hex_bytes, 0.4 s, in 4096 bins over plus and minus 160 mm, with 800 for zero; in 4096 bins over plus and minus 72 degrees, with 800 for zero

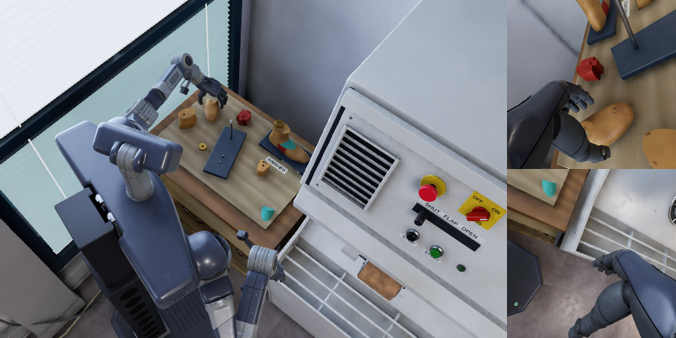R 93 1428 440, -34 91 -25, 73 42 53, 96, tips 15 -12 123, 21 106 124, 4 106 125, -13 107 122, -28 104 102. L -88 1598 1237, 0 100 0, -99 0 13, 72, tips 15 -4 125, 21 -90 126, 4 -90 125, -12 -91 122, -28 -92 108. Base. Camera 1666, 5 86 50, 100 -6 0

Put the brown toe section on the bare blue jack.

8008008008008008000008008008008008008008008008008008008008008008008037FB99880080080043B7FF7F180080081780080381D80080081880080082D807800800800
